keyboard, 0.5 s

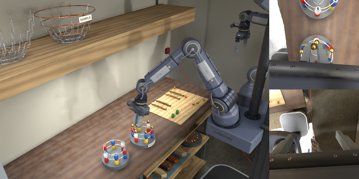R 722 615 1657, 0 100 0, 73 0 69, 110. L -22 829 1102, -17 97 -16, -67 0 74, 16. Base. Camera 993, -2 48 87, 100 4 0

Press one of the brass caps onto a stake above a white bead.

L> a92 f8 s79 x16
